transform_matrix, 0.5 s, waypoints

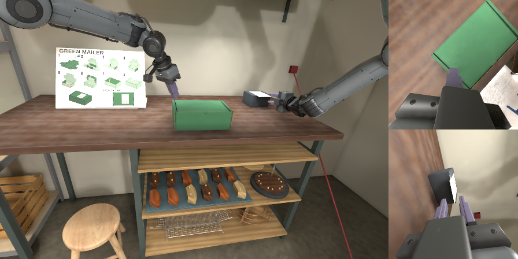R 434 -369 83, 99 8 -11, 11 0 99, 30. L 306 153 130, 26 -36 -90, -82 -57 -1, 0. Base. Camera -452 206 336, 89 -17 -43, -16 -99 6
right matrix: -0.078 0.107 0.991 0.434 0.997 0.003 0.078 -0.369 0.005 0.994 -0.107 0.083; gripper: 0.030
left matrix: 0.513 -0.819 0.257 0.306 -0.736 -0.573 -0.359 0.153 0.442 -0.005 -0.897 0.130; gripper: 0.000
base: 0.000 0.000 0.000

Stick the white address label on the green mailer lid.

right matrix: -0.062 0.109 0.992 0.498 0.998 0.009 0.061 -0.364 -0.002 0.994 -0.109 0.075; gripper: 0.016
